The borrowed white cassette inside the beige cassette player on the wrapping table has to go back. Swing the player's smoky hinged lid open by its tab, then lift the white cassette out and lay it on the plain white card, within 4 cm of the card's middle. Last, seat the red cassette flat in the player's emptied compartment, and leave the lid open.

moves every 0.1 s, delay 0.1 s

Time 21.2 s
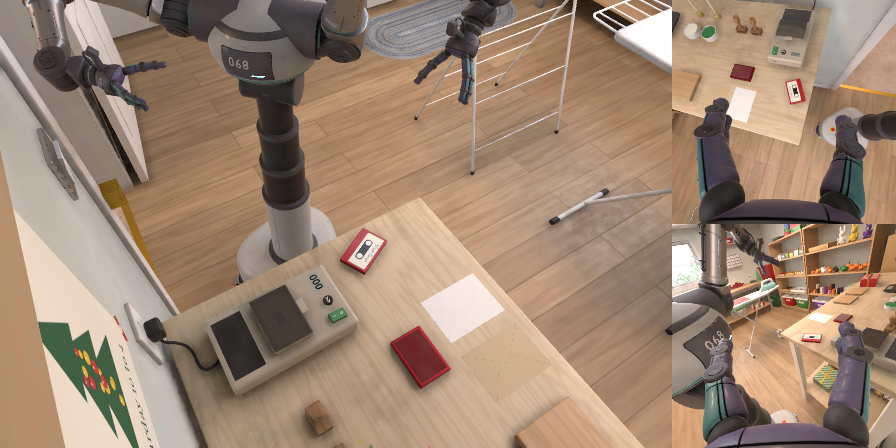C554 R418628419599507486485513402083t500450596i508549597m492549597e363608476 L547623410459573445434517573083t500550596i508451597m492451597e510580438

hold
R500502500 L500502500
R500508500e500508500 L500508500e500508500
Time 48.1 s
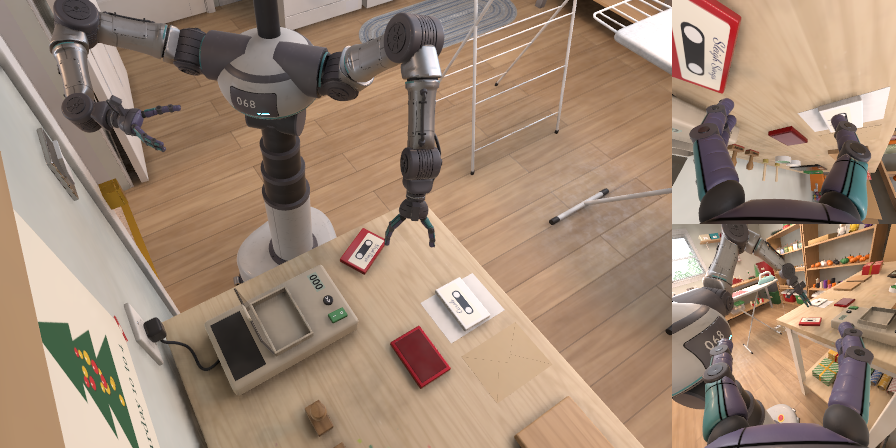C554 R418654419599507486485513402083t500450596i508549597m492549597e363633476 L537694380493591459598499483080t500546596i508455597m492455597e538615438

L472507526504524500500
L475506522503520500500
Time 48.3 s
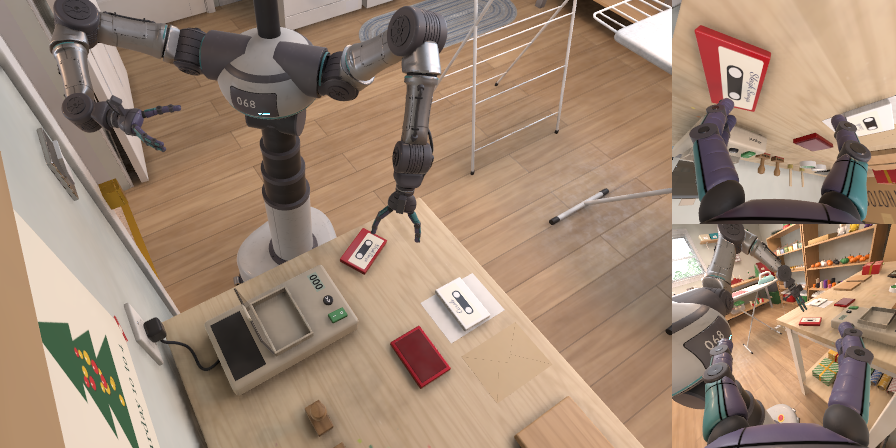C554 R418654419599507486485513402083t500450596i508549597m492549597e363633476 L530695386486592463594500465080t500546596i508455597m492455597e539615440

L480505517502516500500
L489503510501509500500
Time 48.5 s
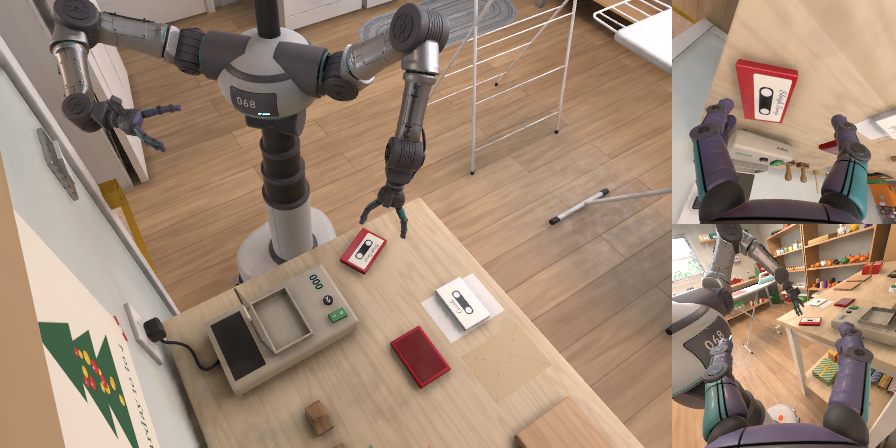C554 R418654419599507486485513402083t500450596i508549597m492549597e363633476 L525697390481593467588501452080t500546596i508455597m492455597e539615441

L497501503500503500500
hold
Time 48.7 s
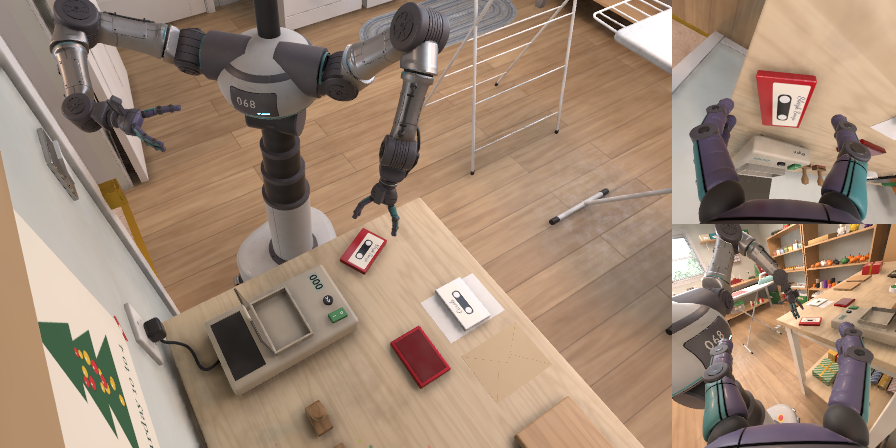C554 R418654419599507486485513402083t500450596i508549597m492549597e363633476 L523697392480593469585501448080t500546596i508455597m492455597e540615441

hold
hold
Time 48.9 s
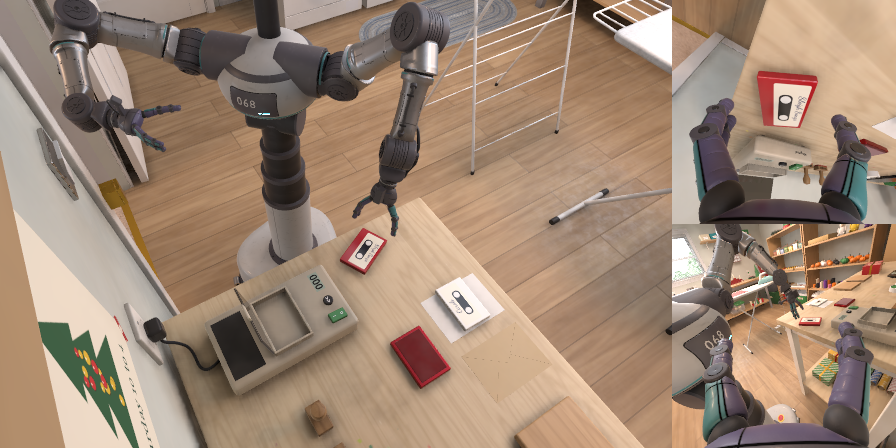C554 R418654419599507486485513402083t500450596i508549597m492549597e363633476 L523697392480593468585501447080t500546596i508455597m492455597e540615441

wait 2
L498512497t500497501i500502501m500502501
L497523493t500492502i500506502m500506502
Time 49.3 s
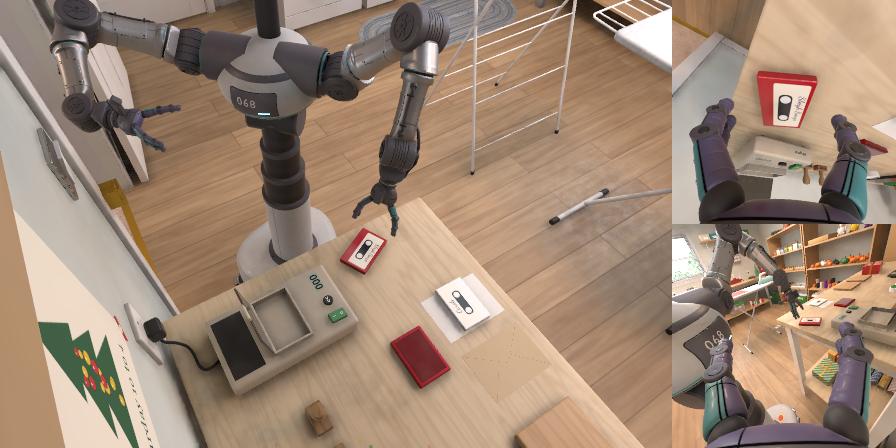C554 R418654419599507486485513402083t500450596i508549597m492549597e363633476 L523699391480593468585501447080t500546596i508455597m492455597e539616439

L497523493t500498500i500501500m500501500
L498518496501499500500t500493501i500505501m500506501
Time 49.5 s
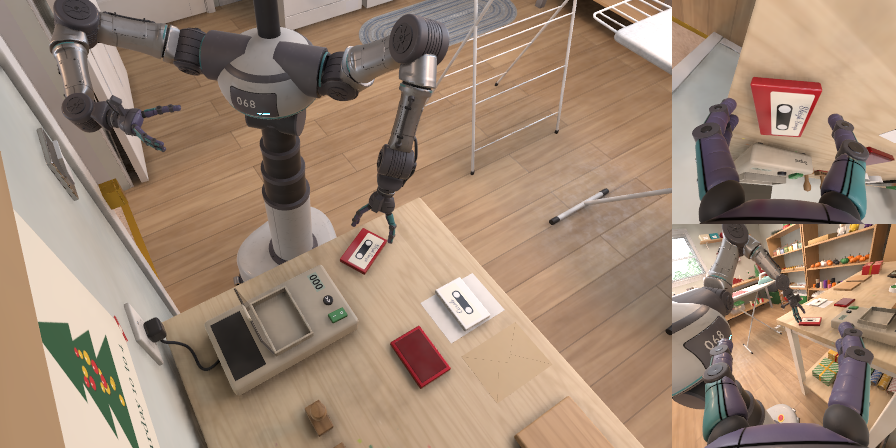C554 R418654418599507486485514402083t500450596i508549597m492549597e363633476 L522705390480593469585501447072t500542597i508458598m492458598e539619434

L499514499t500485501i500511501m500512501
L500510500t500502499i500499499m500499499
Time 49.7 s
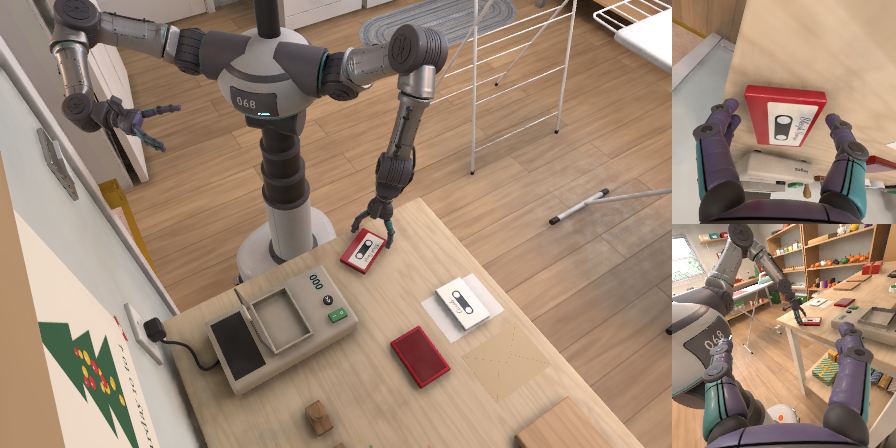C554 R418654419599507486485513402083t500450596i508549597m492549597e363633476 L522708389480593469586501448065t500537598i508461598m492461598e539621432

L500505500
Lt500504499i500498499m500499499
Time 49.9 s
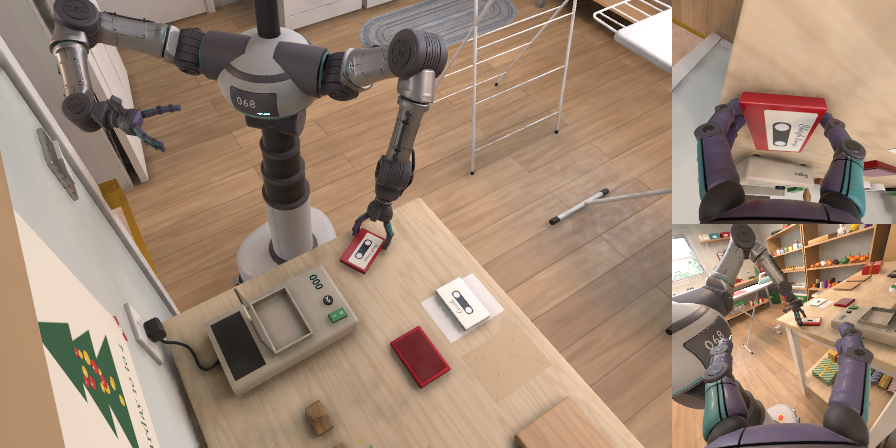C554 R418654419599507486485513402083t500450596i508549597m492549597e363633476 L522708389480593469586501448067t500540597i508462597m492460597e539622431

Lt500490500i500507501m500509501
Lt500478500i500514501m500517501
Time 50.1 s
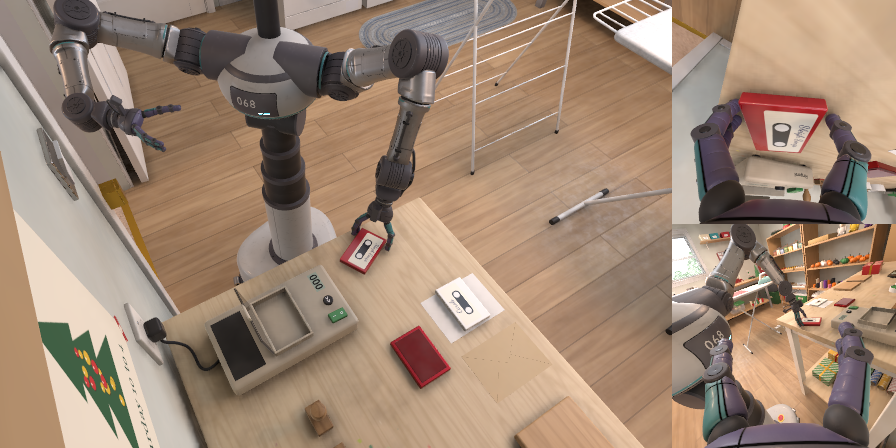C554 R418654419599507486485513402083t500450596i508549597m492549597e363633476 L522709389480593469585502448066t500539597i508462597m492461597e539622431

Lt500476498i500518500m500519500
Lt500480497i500519500m500518499
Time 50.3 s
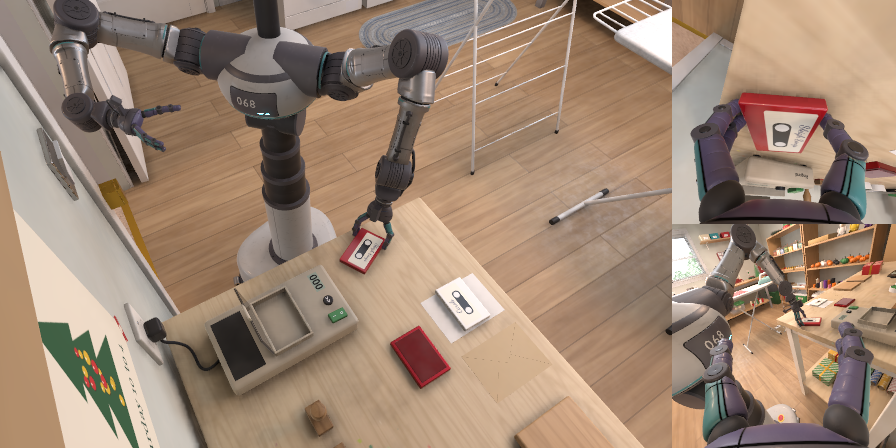C554 R418654419599507486485513402083t500450596i508549597m492549597e363633476 L522709389479593469585502448059t500533597i508463597m492463598e539622431

Lm500519499
L501501500i500519500m500520499
L501496500
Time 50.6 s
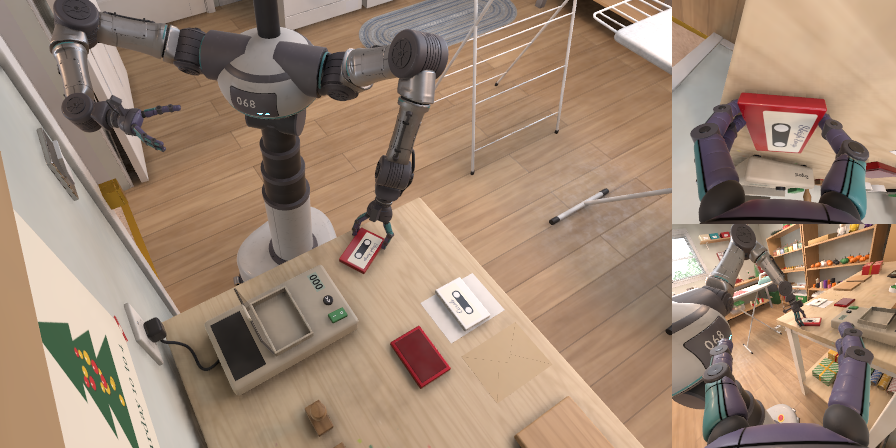C554 R418654419599507486485513402083t500450596i508549597m492549597e363633476 L522709389479593470585502448059t500533597i508463597m492463597e539622431

L501490500
L501483500
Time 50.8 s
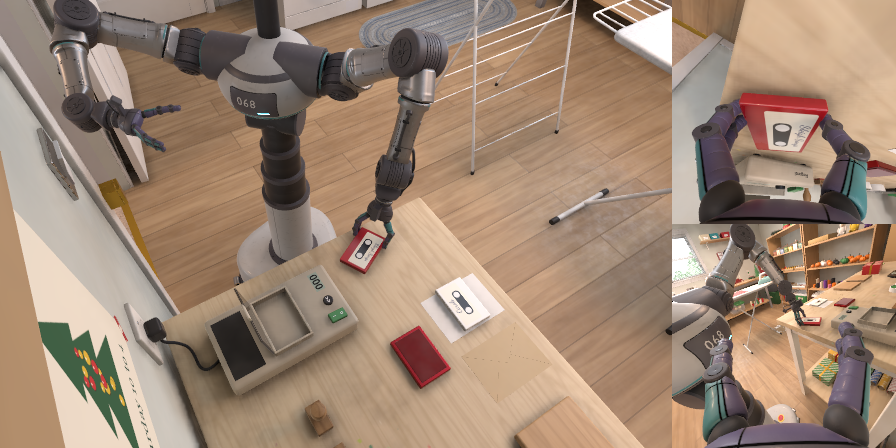C554 R418654418599507486485513402083t500450596i508549597m492549597e363633476 L522707389480593469586502448059t500535597i508464597m492465598e539621433

L500480500t500479498i500516500m500517499
L500481500
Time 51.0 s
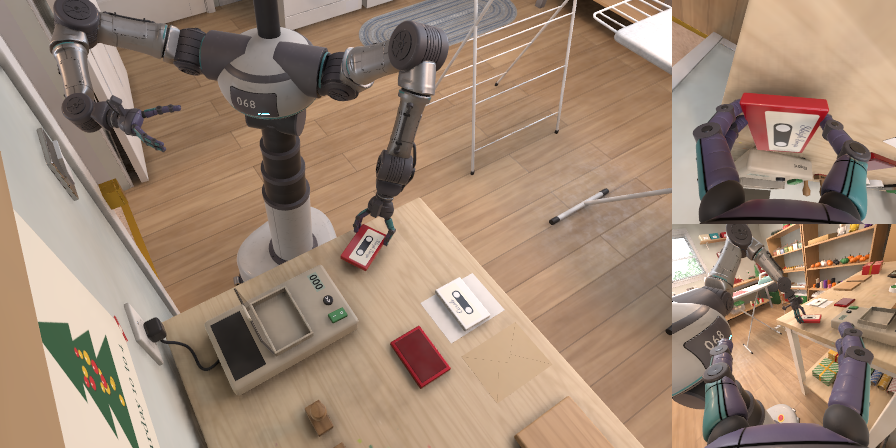C554 R418654419599507486485513402083t500450596i508549597m492549597e363633476 L522702389480593469585501448059t500535597i508465597m492465597e539618435

L500483500
L500490501
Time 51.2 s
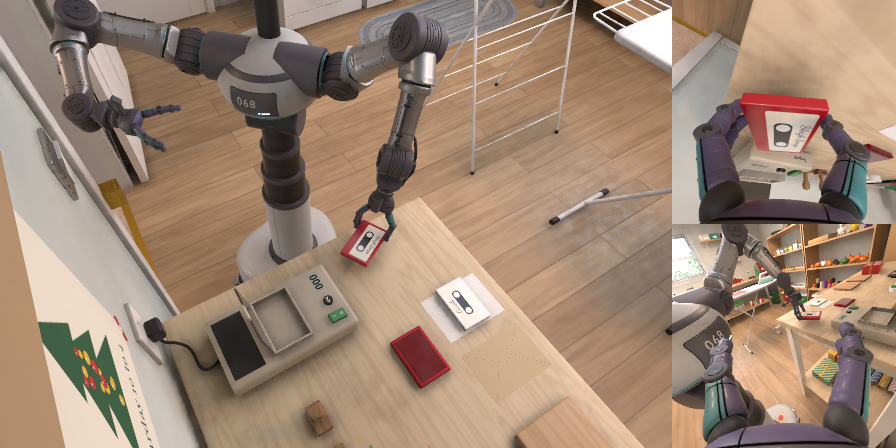C554 R418654419599507486485513402083t500450596i508549597m492549597e363633476 L522699389480593469585501448059t500535597i508465597m492465597e539617438

hold
L500499500
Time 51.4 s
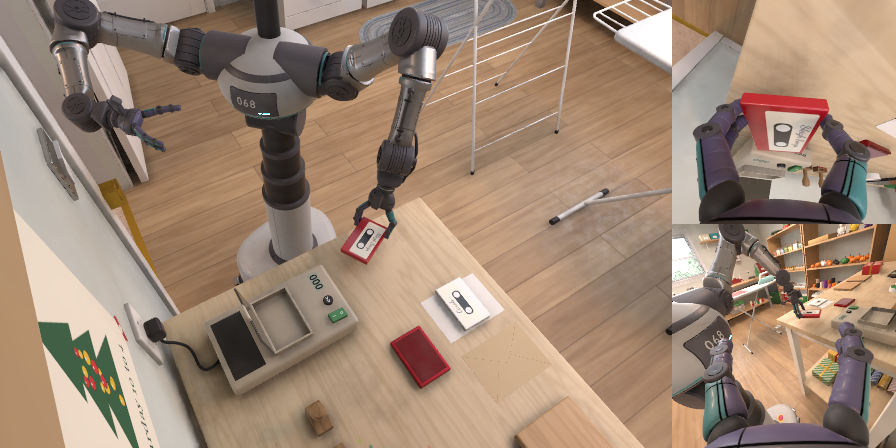C554 R418654419599507486485513402083t500450596i508549597m492549597e363633476 L522698389480593469585501448059t500535597i508465597m492465597e539616438

hold
L498497498500498500500
L485485491501489500500
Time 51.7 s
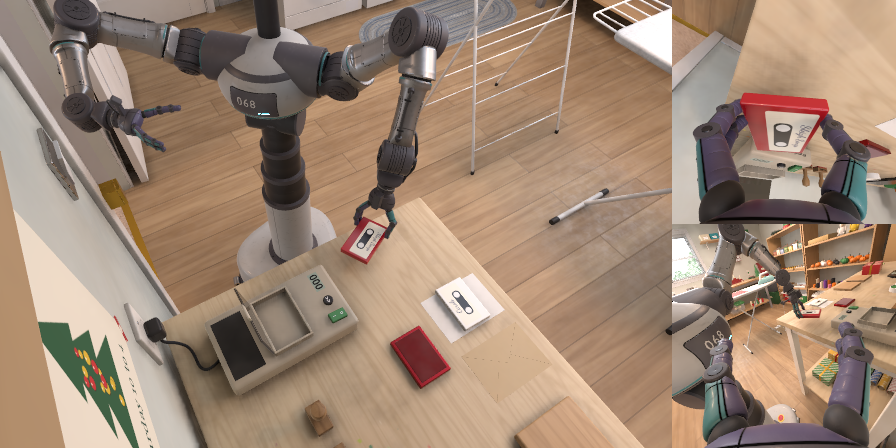C554 R418654419599507486485513402083t500450596i508549597m492549597e363633476 L522698389480593469586501448059t500535597i508465597m492465597e538616438

L471473484503478500500
L462471480504473500500
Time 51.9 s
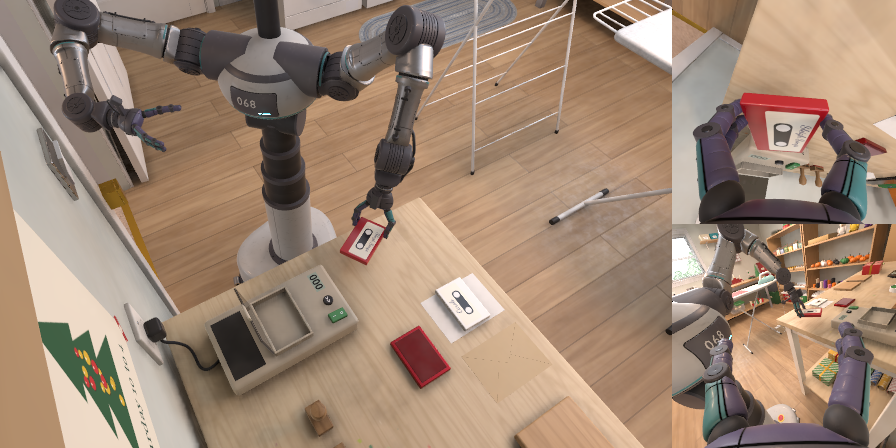C554 R418654419599507486485513402083t500450596i508549597m492549597e363633476 L518694386484593468591502458059t500535597i508465597m492465597e529611437

L459474478504473500500
L456482476504473501500
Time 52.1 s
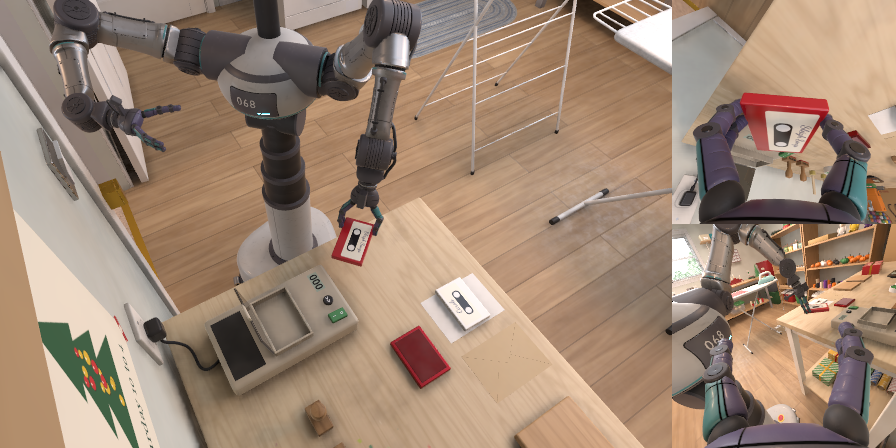C554 R418654419599507486485513402083t500450596i508549597m492549597e363633476 L510687382490594469598503478059t500535597i508465597m492465597e517608435

L453490474503472501500
L450496473503472501500
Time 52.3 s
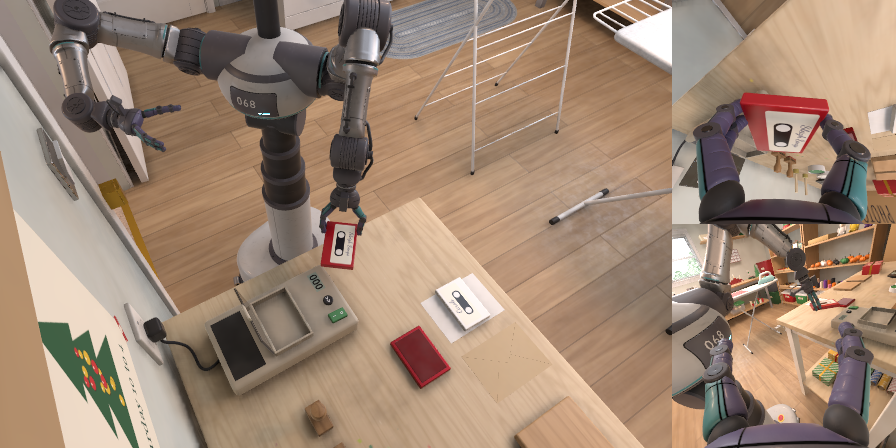C554 R418654419599507486485513402083t500450596i508549597m492549597e363633476 L500684376496595470600504499059t500535597i508465597m492465597e504609431

L450498472504473501500
L452498472504474501500
